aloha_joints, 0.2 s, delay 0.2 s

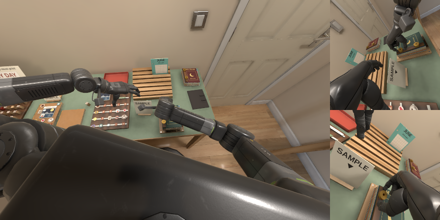R joints 42 2 -82 98 7 -88 71, 353 128 79, 0 1 -100, 97 24 1, 16, tips 15 25 124, 16 69 125, 6 43 74, -10 40 66, -21 39 60. L joints 95 94 -121 128 79 -34 -9, 307 316 162, 0 0 -100, -73 68 0, 96, tips 15 23 117, 21 -117 118, 4 -118 119, -13 -118 115, -28 -115 94. Torso joints 396. Base. Head 17 62. Camera 51 24 669, 45 13 -88, 29 -96 0
[1.652, 1.641, -2.105, 2.241, 1.375, -0.586, -0.163, 1.00, 0.015, 0.023, 0.117, 0.021, -0.117, 0.118, 0.004, -0.118, 0.119, -0.013, -0.118, 0.115, -0.028, -0.115, 0.094, 0.731, 0.039, -1.427, 1.716, 0.121, -1.536, 1.247, 0.17, 0.015, 0.025, 0.124, 0.016, 0.069, 0.125, 0.006, 0.043, 0.074, -0.010, 0.040, 0.066, -0.021, 0.039, 0.060, 0.396, 0.000, 0.000, 0.000, 0.295, 1.081]

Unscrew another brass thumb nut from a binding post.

[1.653, 1.641, -2.105, 2.241, 1.376, -0.585, -0.165, 1.00, 0.015, 0.023, 0.117, 0.021, -0.117, 0.117, 0.004, -0.118, 0.118, -0.013, -0.118, 0.115, -0.028, -0.115, 0.094, 0.731, 0.036, -1.430, 1.713, 0.121, -1.539, 1.244, 0.11, 0.015, 0.029, 0.124, 0.015, 0.063, 0.126, 0.006, 0.043, 0.075, -0.010, 0.041, 0.066, -0.021, 0.038, 0.060, 0.396, 0.000, 0.000, 0.000, 0.295, 1.080]
